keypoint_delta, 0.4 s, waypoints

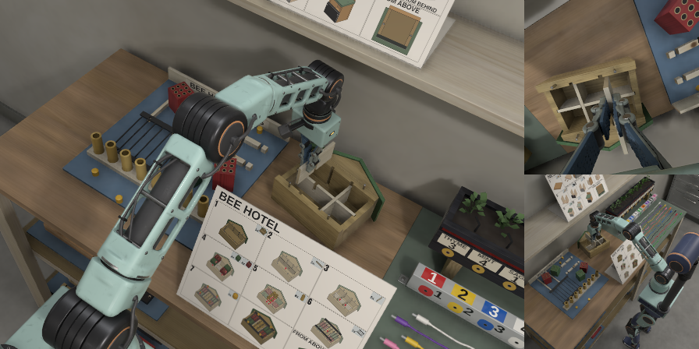R 212 1027 875, 6 100 6, -72 0 70, 7. Base. Camera 1201, 7 78 63, 100 -9 0

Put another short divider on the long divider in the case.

R513515490494501505504500496 B500500500
